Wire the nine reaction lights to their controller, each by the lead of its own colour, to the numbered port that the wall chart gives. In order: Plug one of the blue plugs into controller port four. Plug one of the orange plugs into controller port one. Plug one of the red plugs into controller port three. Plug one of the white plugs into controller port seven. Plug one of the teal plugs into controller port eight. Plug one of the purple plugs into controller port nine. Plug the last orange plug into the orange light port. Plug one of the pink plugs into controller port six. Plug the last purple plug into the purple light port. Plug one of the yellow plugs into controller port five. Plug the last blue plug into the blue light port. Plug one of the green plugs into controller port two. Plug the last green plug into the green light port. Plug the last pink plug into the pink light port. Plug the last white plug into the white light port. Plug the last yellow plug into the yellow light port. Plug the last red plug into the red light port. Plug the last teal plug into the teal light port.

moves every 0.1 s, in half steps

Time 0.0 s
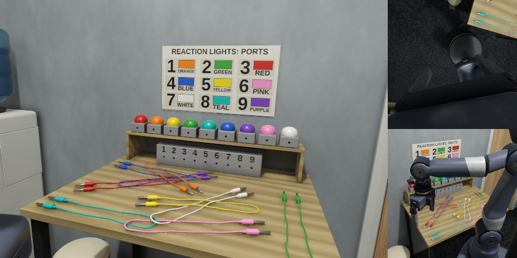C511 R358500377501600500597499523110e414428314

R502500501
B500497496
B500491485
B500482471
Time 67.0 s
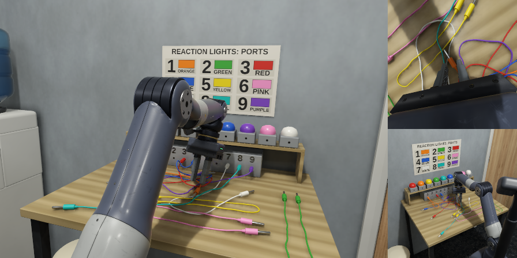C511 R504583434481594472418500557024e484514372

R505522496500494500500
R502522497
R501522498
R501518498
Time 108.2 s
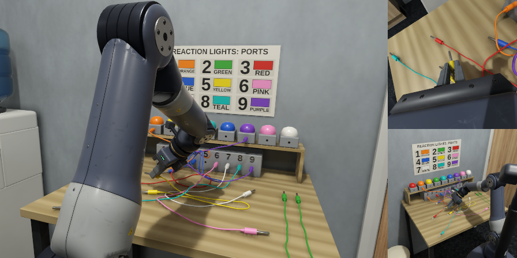C511 R469579437443574536554501584013e475486349

R539484502500560500500
R539482502500560500500
R539484499500560500500
R539484499500560500500
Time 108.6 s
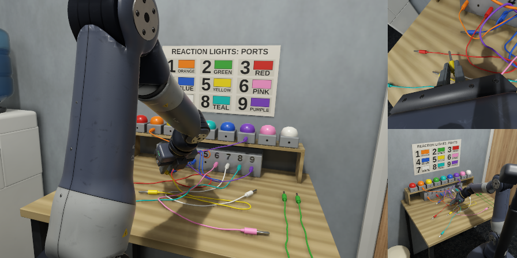C511 R479575437468574560589501546013e470483338

R536486500500558500500
R535490502498556499500
R534492503498556499500
R534490511500552500500
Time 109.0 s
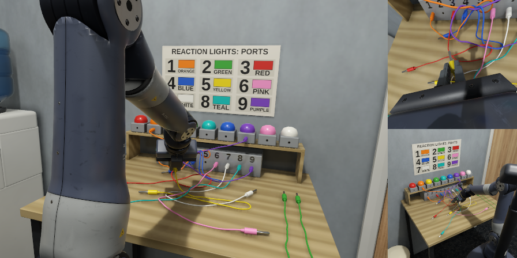C511 R487573438497574567600500505013e466481332

R538488518501546498500
R544490539503540499500
R546496569504530501500
R538510583503522499500
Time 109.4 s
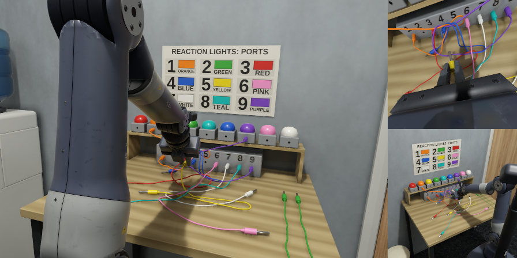C511 R495571447516572567597500477013e467483338

R530528578503514499500
R526538563503508499500
R525544553
R527540547
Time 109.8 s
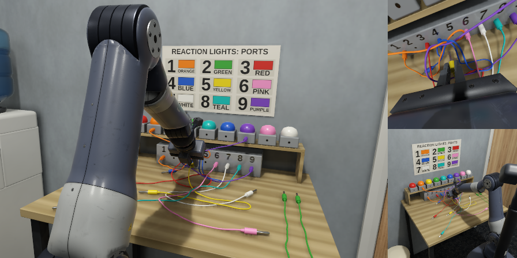C511 R501579462521572566595500470013e471488355

R534526542
R536512536
R528504530
R516500520
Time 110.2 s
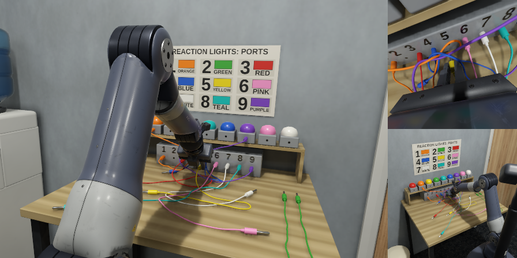C511 R508583471521572567595500470013e475493364

hold
hold
hold
R500498500
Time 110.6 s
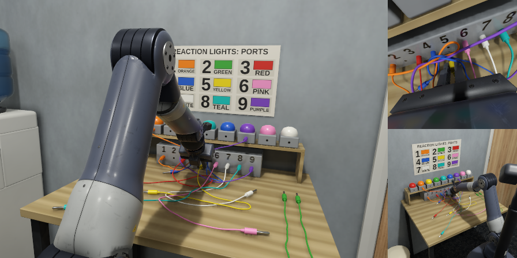C511 R508583472521571567595500470013e476494365

R502498504501500498500
R503498509504500498500
R506498513
R506498516503500499500
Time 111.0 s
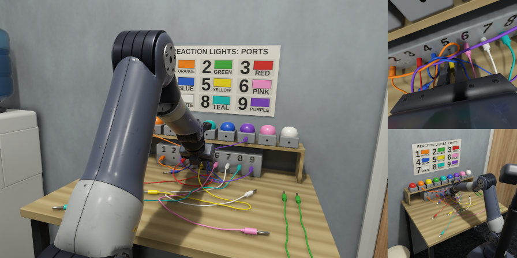C511 R509583474522570568595499470013e476494366

R507498519
R508498524
R509496530
R509496530
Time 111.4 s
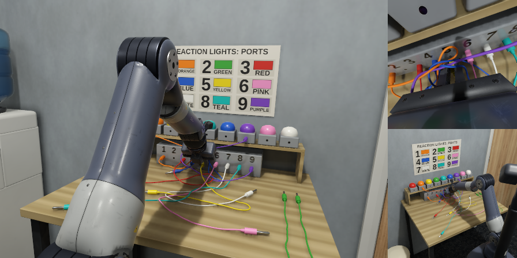C511 R511583479522570567595499470013e477497369

R510496528
R510498528
R506498521
R504498515
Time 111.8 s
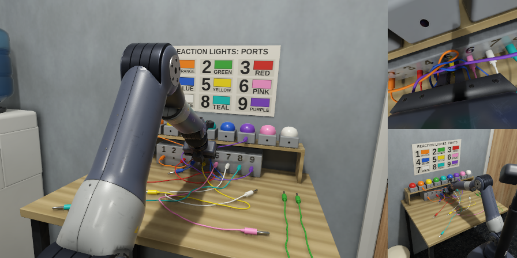C511 R512583482522571567595499470013e478499372

R503498509
R501498503
R500498500
hold
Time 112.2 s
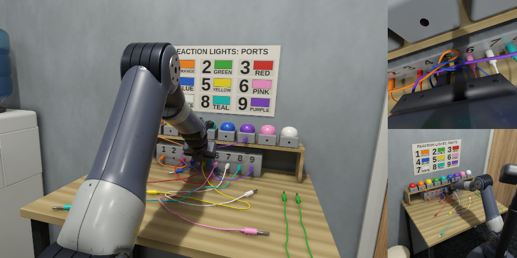C511 R512583482522570568595499470013e478498371

R500496500
hold
hold
R500496500502500501510
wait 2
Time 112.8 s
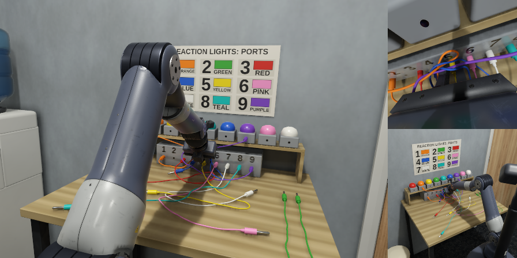C511 R512583482522570568595500470021e478498371

hold
R497498491
R491496477
R484492456
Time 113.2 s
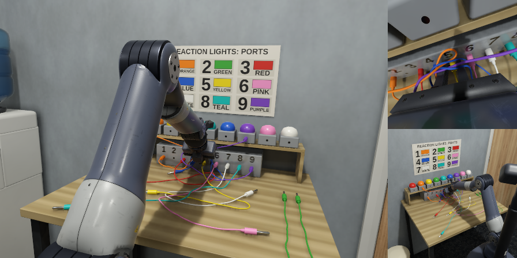C511 R511582480522570568595500470023e477497370

R476490436
R468480426498500499503
R461468428494500501500
R453454433491500503500
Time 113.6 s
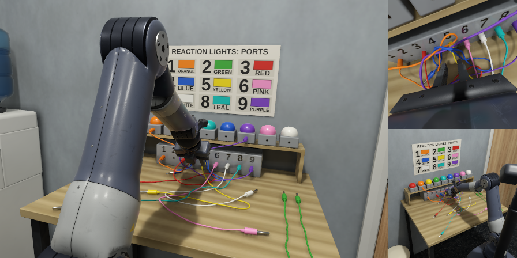C511 R504578466522571567595500470026e473489357

R446438440485500504500
R440432450481500507500
R430432461477502509500
R422444480473506508500
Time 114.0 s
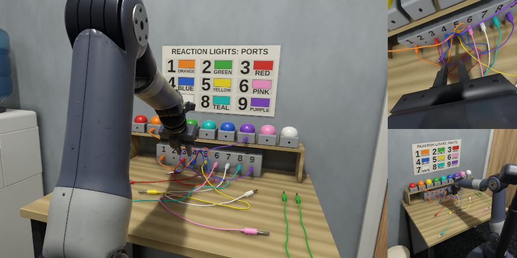C511 R491564455519580557595500469026e467484344

R416460504470510509500
R421476517473510511500
R444486516480508508500
R470492509488504504500
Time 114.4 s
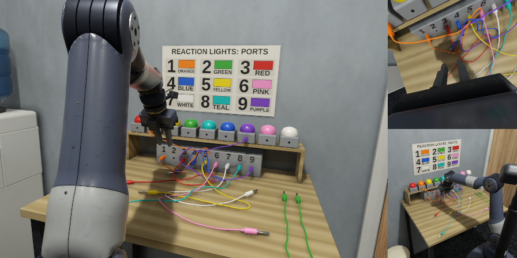C511 R475558457517590540593499462026e463486350

R489496502496502502500
hold
hold
hold
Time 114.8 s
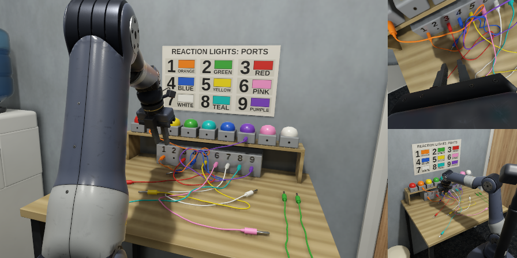C511 R474558457517591539592499461026e463486351

R498506503501508498489
R496516509506520494500
R492530519509536489500
R490540522512548486500
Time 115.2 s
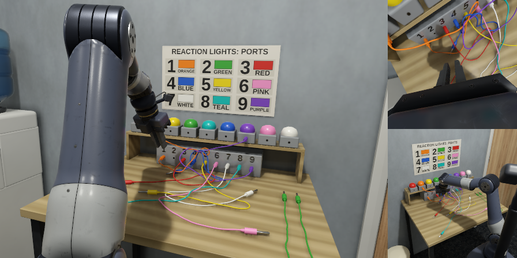C511 R472563460529588538583497444015e461487354

R486546524516556484500
R486546524517558482500
R487546523517560482500
R488544521517556485500
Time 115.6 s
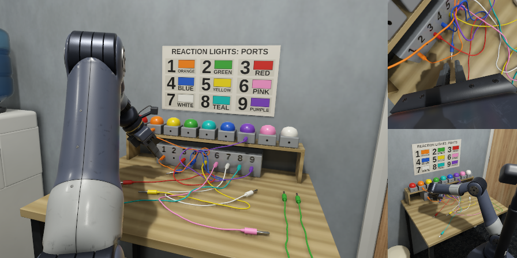C511 R469573466555578529551497414015e453495368

R493542517513544487500
R501542513508530491500
R509538508505516496500
R513532506
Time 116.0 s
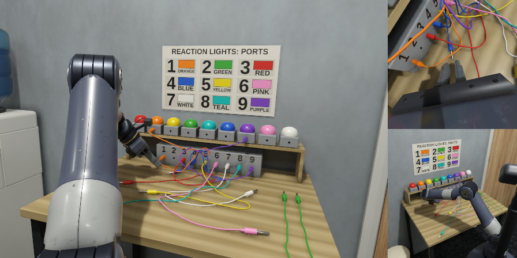C511 R469582468564573522533499406015e449504379

R511518502
hold
hold
hold
R504510498500504500500
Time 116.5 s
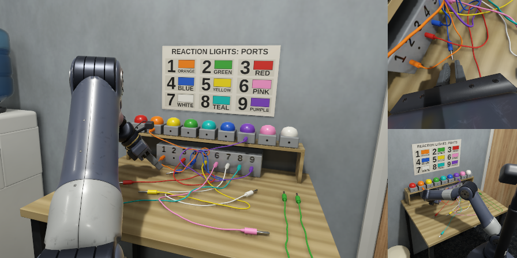C511 R470584469564573522533499406015e449505380

R509520501500510500500
R518522505500510500500
R526518508502508501500
R531510508
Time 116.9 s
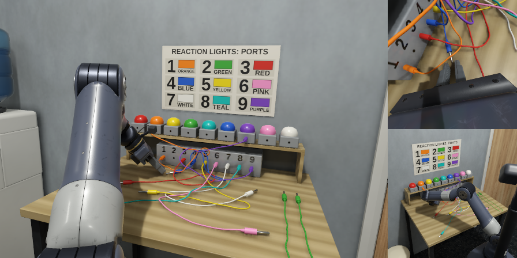C511 R474589470566573518527500404015e450508384

R532504507500502500500
R526502505
R518502502500500500485
R510500499
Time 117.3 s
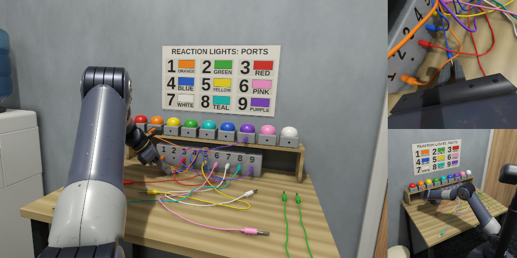C511 R479590472566573517526499403010e452510385

hold
hold
R499498497
R491494496
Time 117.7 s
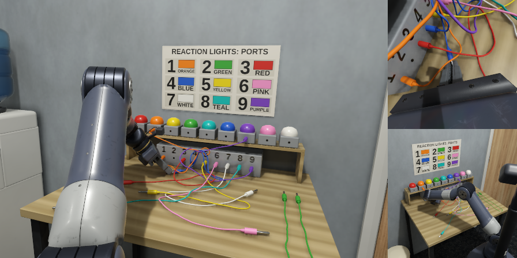C511 R479590472566573517526499403005e452510385

R478488493
R457488486
R441492480
R431494478500504500500
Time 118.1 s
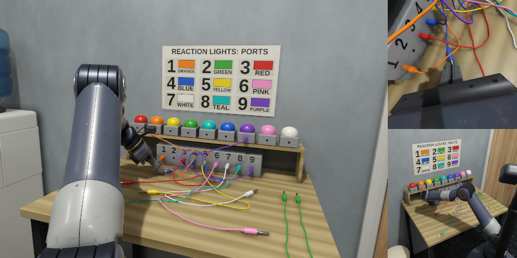C511 R471588469566573517526500403005e448508384

R430496480500510500500
R436498481500524500500
R446498483499538502500
R449498483499544502500
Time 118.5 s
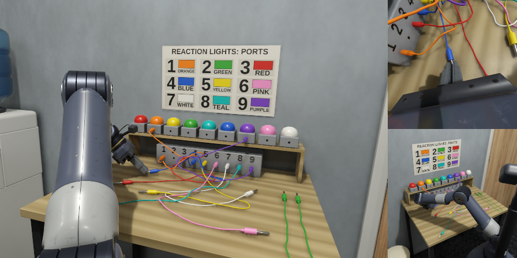C511 R457588465568573506509500400005e441513386

R449500483500544500500
R458502487500536500500
R469502492500526500500
R479506496
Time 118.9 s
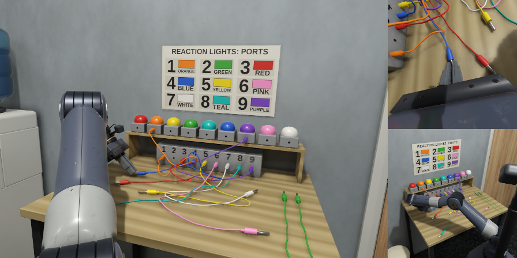C511 R448588463567573489484500401005e436524393

R481508499500504500511
hold
R498500499
R501498498
